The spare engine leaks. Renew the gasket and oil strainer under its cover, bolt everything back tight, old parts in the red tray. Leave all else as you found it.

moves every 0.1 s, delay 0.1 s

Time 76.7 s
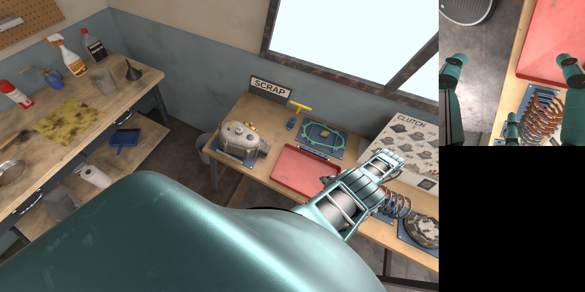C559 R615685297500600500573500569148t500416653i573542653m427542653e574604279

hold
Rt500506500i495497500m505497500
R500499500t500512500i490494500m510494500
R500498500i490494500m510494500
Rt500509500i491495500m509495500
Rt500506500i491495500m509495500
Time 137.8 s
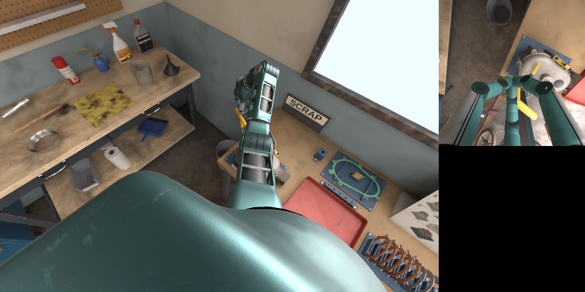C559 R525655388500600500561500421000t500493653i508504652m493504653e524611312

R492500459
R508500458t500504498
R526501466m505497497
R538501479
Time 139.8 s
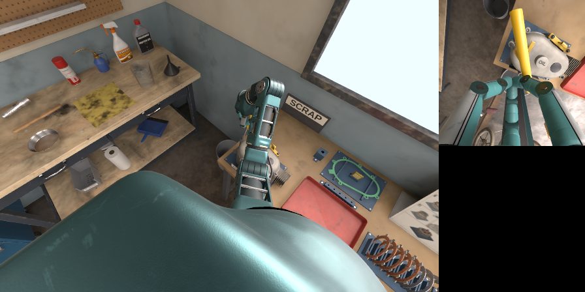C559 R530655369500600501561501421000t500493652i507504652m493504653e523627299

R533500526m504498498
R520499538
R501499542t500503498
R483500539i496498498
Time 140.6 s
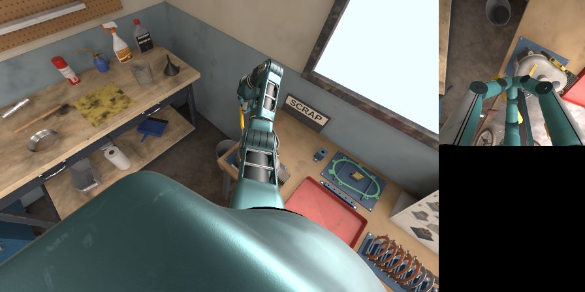C559 R528655389500600500561500421000t500492652i507504652m493504653e526609313

R478500464m504498497
R495500458
R514501460
R529501468
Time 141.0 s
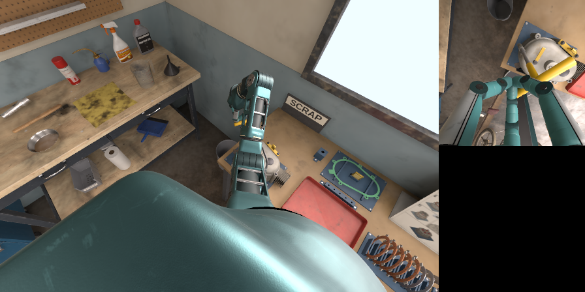C559 R521655375500600501561501421000t500492652i507504652m493504652e520623303

R540500485
R543501502
R537500521
R526500534
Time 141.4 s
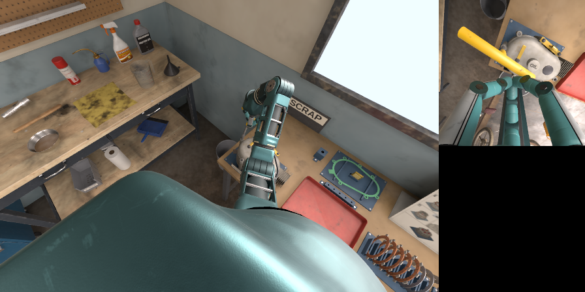C559 R537655371499600500561500421000t500492652i507504652m493504652e527625300

R508499541
R491499541
R479499532
R475499521
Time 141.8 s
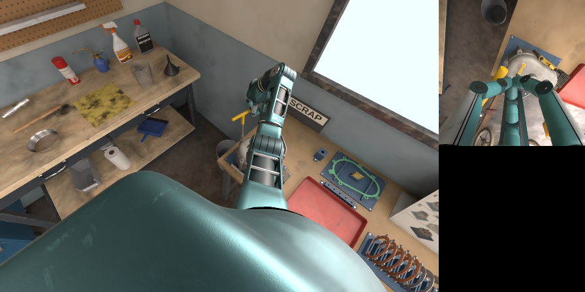C559 R539655387499600499561500421000t500493652i507504652m493504652e530611310

R476500510
R482499503
R493493500
R501488500
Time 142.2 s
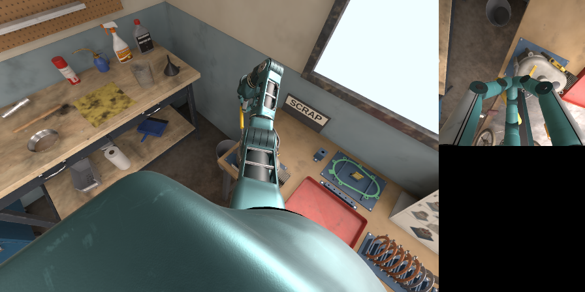C559 R530654391500600500561500421000t500493652i507504652m493504652e526608314

R503490501
hold
hold
R500500500
R500499499
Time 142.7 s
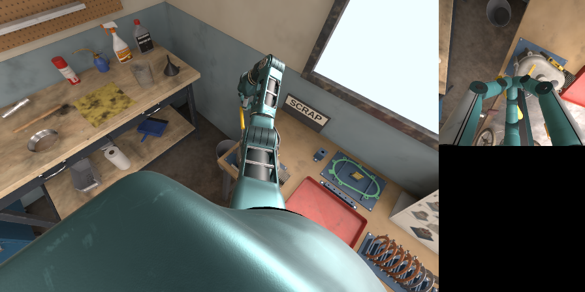C559 R531651391500600500561500421000t500493652i507504652m493504652e526607314

R498498492t500496499i501501499m499501499
R496497485t500485500i510506500m489507500
R494497479t500478500i516509500m482510500
R494495477i516509501m483510501
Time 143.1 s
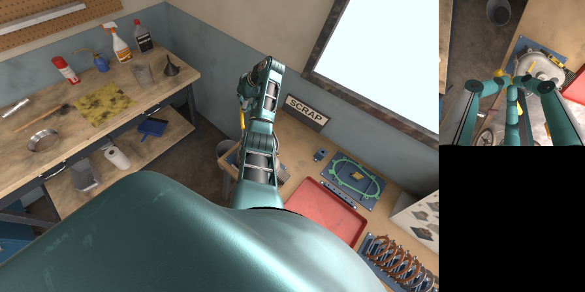C559 R530650387500600500561500421011t500484652i511506652m488507652e526610312

R494496479t500490500i510506501m489506501
R496497484t500498500
R498499492m499500500
hold
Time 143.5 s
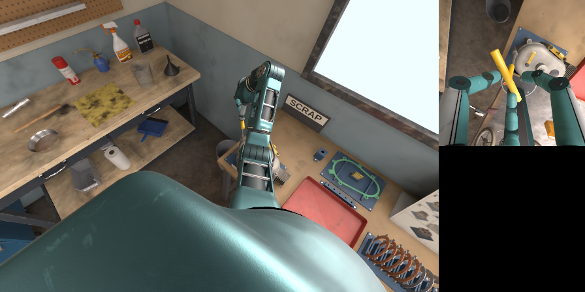C559 R528649379500600500561500421040t500471652i523514653m475515653e524618307

R500500500t500501500
Rm501500500
R499500500500501499500
R496500500500503497500t500501501m501499500
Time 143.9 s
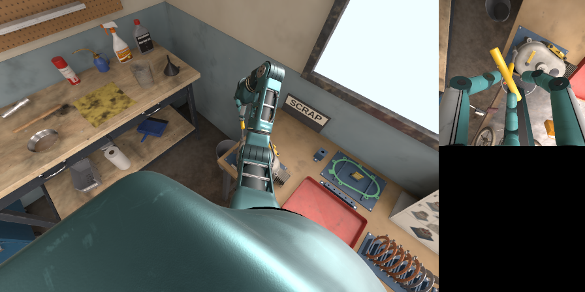C559 R528649379500600500561500421039t500472652i524514653m475514653e524618307

R493502501500506495500
R490506501501509493500t500501500
R489512501501510492500
R495521500500506494500
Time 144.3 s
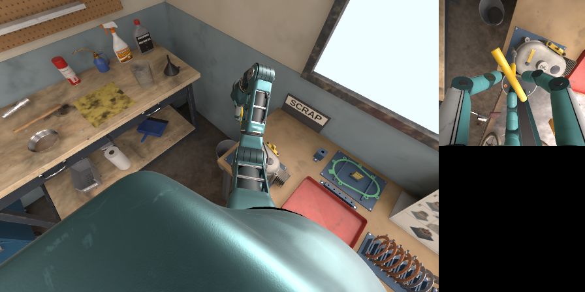C559 R525650379507600500553496415038t500473653i524514653m476514653e520620306

R502529500500502497500t500503500i497498500m503499500
R507532500t500508500i495497500m507496500
R508531500t500507500m505497500
R507526500i495497500m505497500
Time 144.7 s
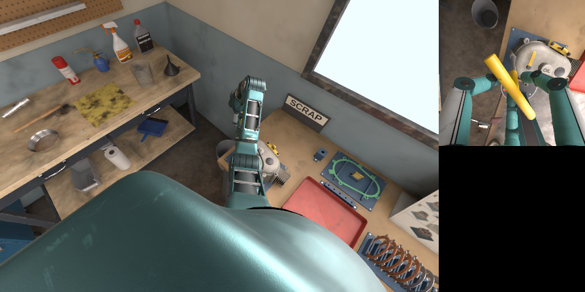C559 R526662379512599500549494413030t500477652i521512653m480512653e518624303

R505520500t500504500i495497500m504498500
R503510500t500508497i489494495m511494495
R501503500t500501500i498499500m502499500
Rt500507497i490494495m510494495
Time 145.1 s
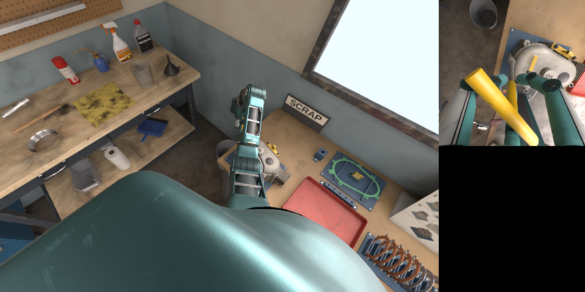C559 R527669379511599500550494413014t500485651i513507651m487508651e518626301

Rt500498501i502501501m498501501
Rt500511495i487492492m513492492
Rt500522487i474485480m526485480
Rt500530479i465480468m535480468
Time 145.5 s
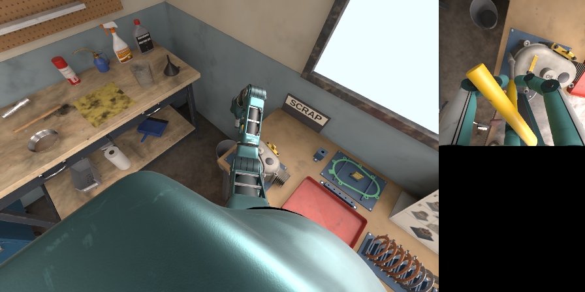C559 R527669379511599500549494413010t500486651i511506650m489506650e518626301

Rt500528480i467481470m533481470
R503498499500500503500
R507498499500500506500
R510498500500500508500
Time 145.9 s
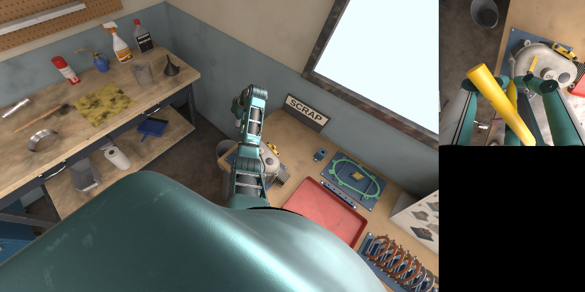C559 R528669379509600500550495413007t500487650i510506649m490506649e519626301

R509499500500497508500t500527481
R506499500499481505500
R502499500499463502500
R500499500500453500500
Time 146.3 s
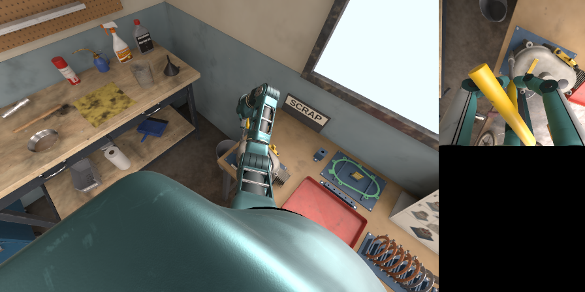C559 R531669379500600499564499423007t500487650i510506650m490506649e524623302

R500499500500452500500
R500498500500458500500
R500498500500465500500
R500499500500469500500
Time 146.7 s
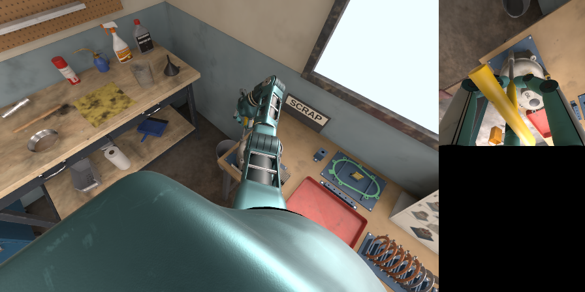C559 R531669379501600500597499476007t500487650i510506650m490506649e529610311

R500499500500479500500
R500498499
hold
R500500499500500500500
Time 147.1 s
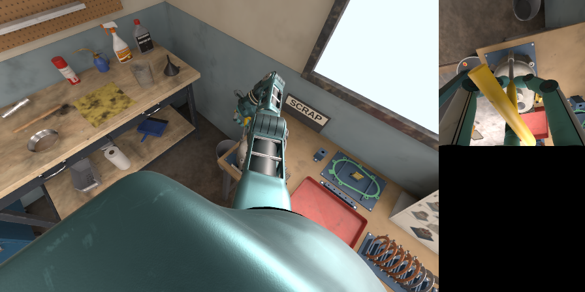C559 R531669379501600500600499501007t500487650i510506650m490506649e530598317

hold
hold
R500492500
R500484500
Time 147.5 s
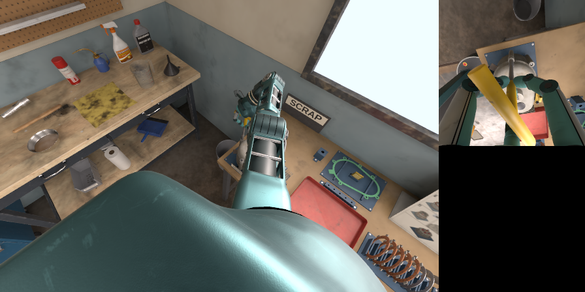C559 R531669379501600500600499501007t500487650i510506650m490506649e530598317

R500477499
R500474499
R500477499
R500483500
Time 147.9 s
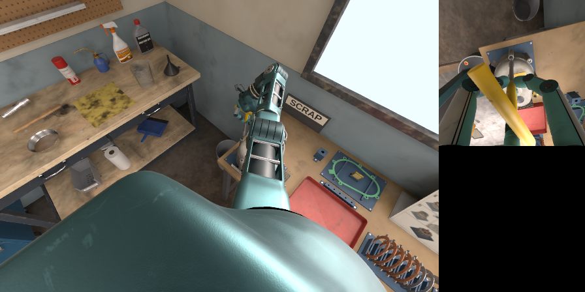C559 R531659379501600500600499501007t500487650i510506649m490506649e530601316

R500491500
hold
hold
hold
hold
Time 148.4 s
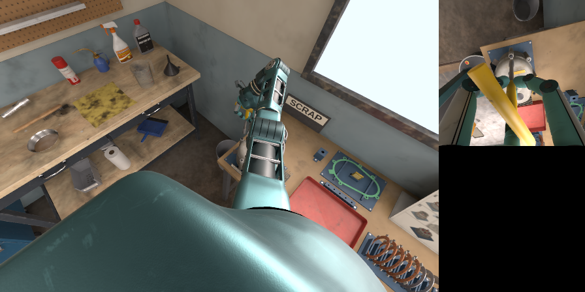C559 R531656379501600500600499501007t500487650i510506649m490506649e530601316

hold
R499500500
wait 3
R500499499 B496500500
B483500500
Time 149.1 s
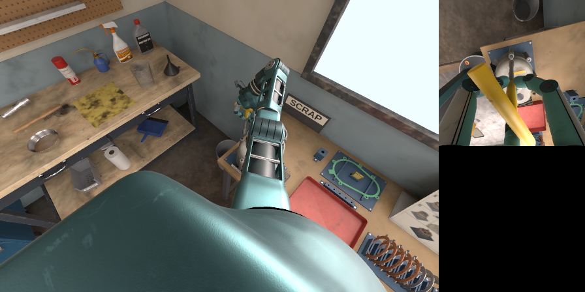C559 R531657379501600500600499501007t500487650i510506649m490506649e530601316

B467500500
Rt500528481i468481471m531481472 B456500500
B456500500
B464500500
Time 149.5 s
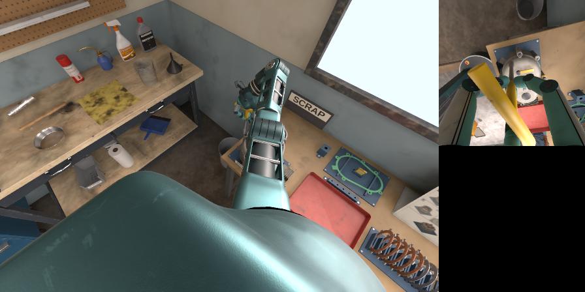C559 R530657379500600499600500501007t500487650i510506650m490506649e528601314

B480500500
hold
hold
hold
